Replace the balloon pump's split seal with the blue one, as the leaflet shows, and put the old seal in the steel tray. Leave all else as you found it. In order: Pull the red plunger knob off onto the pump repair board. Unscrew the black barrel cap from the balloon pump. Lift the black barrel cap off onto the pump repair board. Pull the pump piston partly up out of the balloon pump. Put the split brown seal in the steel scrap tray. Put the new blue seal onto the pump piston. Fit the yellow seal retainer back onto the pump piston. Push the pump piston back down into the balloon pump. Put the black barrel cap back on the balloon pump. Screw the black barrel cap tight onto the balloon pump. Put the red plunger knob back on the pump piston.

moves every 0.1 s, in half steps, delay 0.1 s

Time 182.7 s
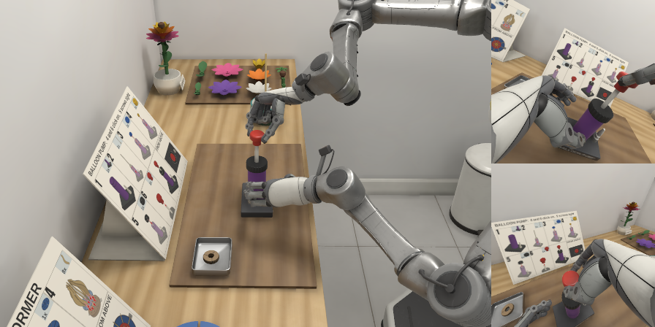C534 R506667525460582459428500570018t515527634i517573635m507549568r489546560e581616608 L511696510469550581593500536069t512492634i525407636m507406636r489405632e597681405

Rt503535487
Rt503535487
Rt503534487
Rt504534488
Rt504534488
Rt504534488
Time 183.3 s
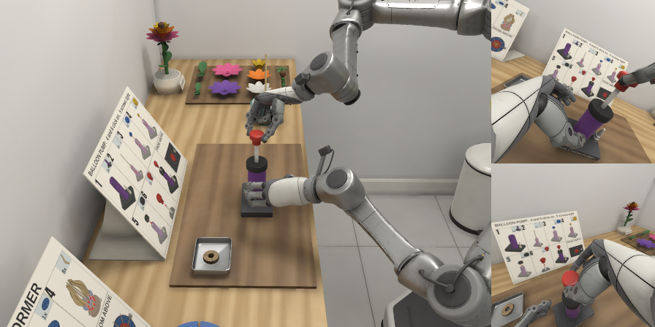C534 R506667525460582459428500570018t515527634i518573635m507549568r489546560e581616608 L511696510469550581593500536069t512492634i525407636m507406636r489405632e597681405

Rt504534488
Rt504534488
Rt504534488
R502504501t504534488
R503516502t504534488
R503524502t504534488
R502524501t504534488
R502518501t502518496i501482495
R502508501t500499500i500499500
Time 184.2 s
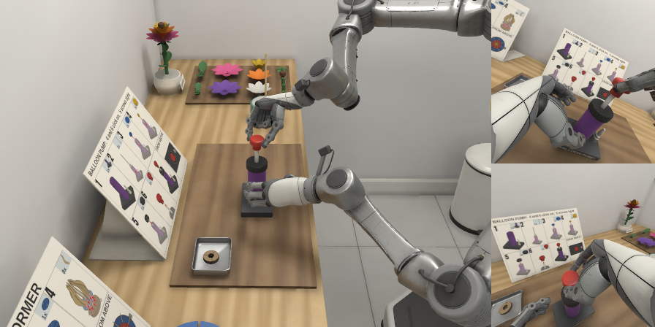C534 R506672525460582459428500570018t515527634i518573635m507549568r489546560e581620608 L511696510469550581593500536069t512492634i525407636m507406636r489405632e597681405

Ri500501500
hold
Rt500500499i501500500
Rt500499500i501500500
Rt499495500i500504500m500500501r500500501
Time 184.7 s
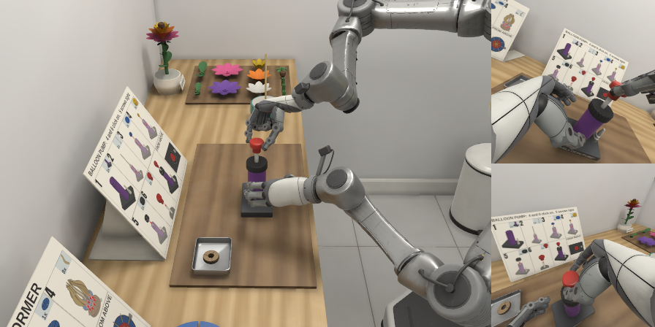C534 R506673525460582459428500570021t514525634i518575636m507549568r489546560e581621608 L511696510469550581593500536069t512492634i525407636m507406636r489405632e597681405

Rt499491500i499510499m500499506r500498505
Rt499493500i498509500r500499506
Rt499497500i498505500m500500506r500499506
Ri499500500m500500506r500499506
Ri499499500m500499506r500499505
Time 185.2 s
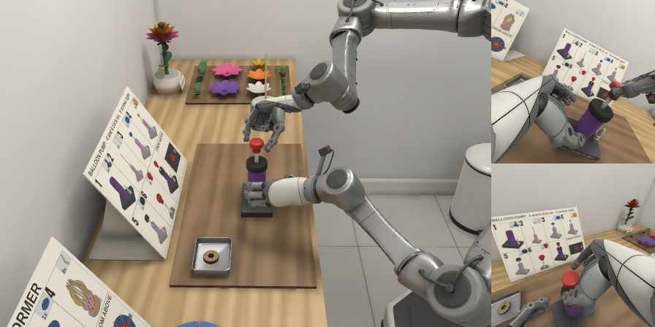C534 R506673525460582459428500570033t513517634i517585636m507548574r489545566e581621608 L511696510469550581593500536069t512492634i525407636m507406636r489405632e597681405

R506490506 L506490494t500503500i500496500m500497500r500497500
R513476513e504480512 L511478483t499506500i500493500m500493500r500494500
R523458524m500500501e510466525 L518466471t499509500i500490500m500490500r500491500
R535446534 L522458464t498510500i500490500m500489500r500489500
R543440544t499496500i500504500 L522456462t498511500m499489500r500489499
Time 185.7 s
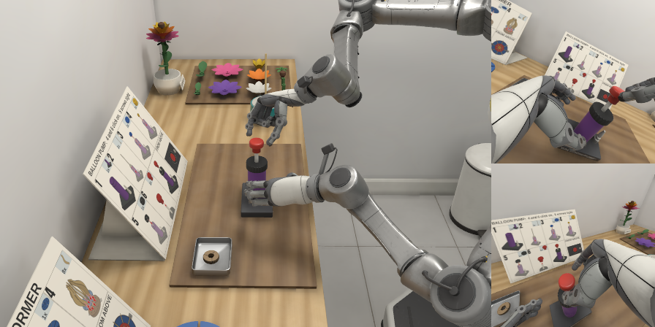C534 R509668528460582459428500570032t513518634i516584636m507547580r489544571e583616611 L513692507469550581593500536081t511498634i525400636m507400636r489400632e597679401

R550440553t499493500i500507500 L521454463t499509499i499494500m499491500r500491499e503466457
R552444556t498490500i500510500 L521456463i500495499e503462457
R549448554t498489500i500511500 L521454463i500495499r500497500e506464457
R540456542t498489500i500511500 L522456462e508466458
R527470529t498489500i500511500 L522456462e509466459
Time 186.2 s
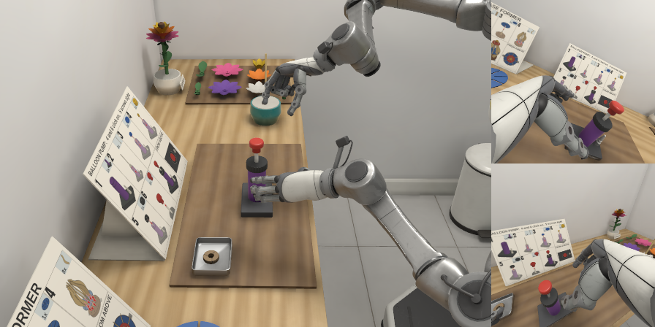C534 R521653541460582459428500570046t512508634i516594636m507547580r489544571e593606626 L518680496469550581593500536104t509510633i525391636m506388636r489387631e599670388

R515482517t498489500i500510500 L518460464e509466463
R507492507t498489499i500511499 L515468472e506470471
L511480483e505482482
Le500492493
L503496499
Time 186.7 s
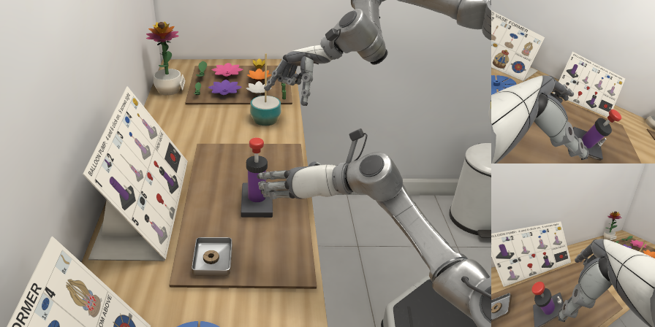C534 R525649545460582459428500570072t509491633i516610635m507547580r489544571e597603630 L522672488469550581593500536104t509510633i525388635m506388636r489387631e602663379

hold
hold
hold
hold
hold
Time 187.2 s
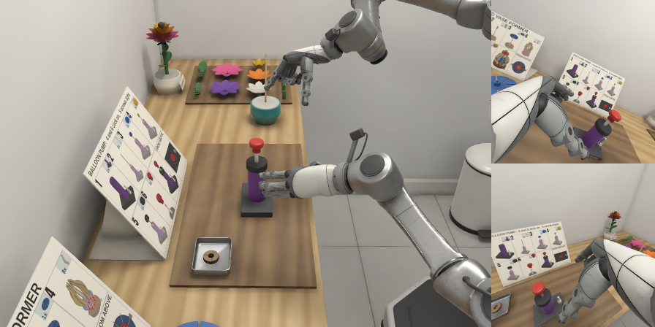C534 R525649545460582459428500570073t509490633i516610635m507547580r489544571e597603630 L522671487469550581593500536104t509510633i525388635m506388636r489387631e602662379

L503498502
hold
hold
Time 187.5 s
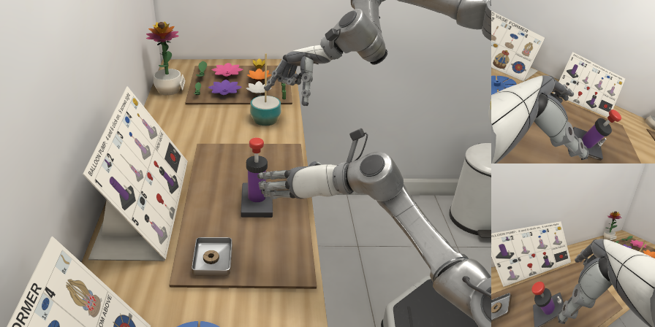C534 R525649545460582459428500570073t509490633i516610635m507547580r489544571e597603630 L523671488469550581593500536104t509510633i525388635m506388636r489387631e602662379

hold
hold
hold
hold
hold
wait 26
done
